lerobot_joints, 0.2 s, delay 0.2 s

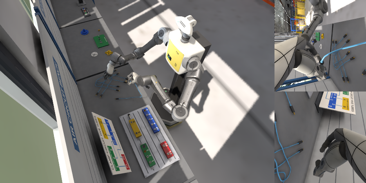R joints 26 26 -16 109 30 -67 -50, 725 -231 173, 66 -25 -71, 35 94 0, 14, tips 16 30 122, 18 72 123, 7 47 80, -11 44 71. L joints 60 55 -59 132 64 -43 -39, 567 5 293, 64 -31 -70, 44 90 0, 0, tips 18 -41 122, 19 -65 123, 7 -49 67, -11 -46 60. Torso joints 793. Base. Camera 848 783 1406, -23 -49 -84, -91 42 0
{"right_j1.pos": 26.4, "right_j2.pos": 26.4, "right_j3.pos": -16.4, "right_j4.pos": 109.2, "right_j5.pos": 30.3, "right_j6.pos": -67.0, "right_j7.pos": -50.1, "right_grip.pos": 13, "right_thumb_x.pos": 16.3, "right_thumb_y.pos": 29.8, "right_thumb_z.pos": 121.8, "right_index_x.pos": 17.8, "right_index_y.pos": 72.4, "right_index_z.pos": 123.3, "right_middle_x.pos": 6.7, "right_middle_y.pos": 46.8, "right_middle_z.pos": 80.5, "right_ring_x.pos": -10.9, "right_ring_y.pos": 43.7, "right_ring_z.pos": 71.1, "left_j1.pos": 60.5, "left_j2.pos": 54.6, "left_j3.pos": -58.8, "left_j4.pos": 132.2, "left_j5.pos": 63.7, "left_j6.pos": -43.2, "left_j7.pos": -38.6, "left_grip.pos": 0, "left_thumb_x.pos": 18.1, "left_thumb_y.pos": -40.5, "left_thumb_z.pos": 121.7, "left_index_x.pos": 19.2, "left_index_y.pos": -65.4, "left_index_z.pos": 123.2, "left_middle_x.pos": 6.9, "left_middle_y.pos": -49.1, "left_middle_z.pos": 67.4, "left_ring_x.pos": -11.1, "left_ring_y.pos": -46.5, "left_ring_z.pos": 60.1, "t1.pos": 793.5, "forward.pos": 0.0, "left.pos": 0.0, "turn_left.pos": 0.0}

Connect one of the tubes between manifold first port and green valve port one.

{"right_j1.pos": 26.4, "right_j2.pos": 26.2, "right_j3.pos": -16.5, "right_j4.pos": 109.3, "right_j5.pos": 29.9, "right_j6.pos": -67.1, "right_j7.pos": -49.9, "right_grip.pos": 13, "right_thumb_x.pos": 16.5, "right_thumb_y.pos": 29.5, "right_thumb_z.pos": 121.9, "right_index_x.pos": 17.7, "right_index_y.pos": 72.5, "right_index_z.pos": 123.3, "right_middle_x.pos": 6.7, "right_middle_y.pos": 46.9, "right_middle_z.pos": 80.6, "right_ring_x.pos": -10.9, "right_ring_y.pos": 43.7, "right_ring_z.pos": 71.1, "left_j1.pos": 50.2, "left_j2.pos": 60.0, "left_j3.pos": -63.1, "left_j4.pos": 139.1, "left_j5.pos": 61.8, "left_j6.pos": -36.7, "left_j7.pos": -48.6, "left_grip.pos": 0, "left_thumb_x.pos": 21.1, "left_thumb_y.pos": -61.5, "left_thumb_z.pos": 111.7, "left_index_x.pos": 22.2, "left_index_y.pos": -46.3, "left_index_z.pos": 113.2, "left_middle_x.pos": 6.9, "left_middle_y.pos": -49.0, "left_middle_z.pos": 67.5, "left_ring_x.pos": -11.1, "left_ring_y.pos": -46.5, "left_ring_z.pos": 60.2, "t1.pos": 793.4, "forward.pos": -0.1, "left.pos": 0.0, "turn_left.pos": 0.0}
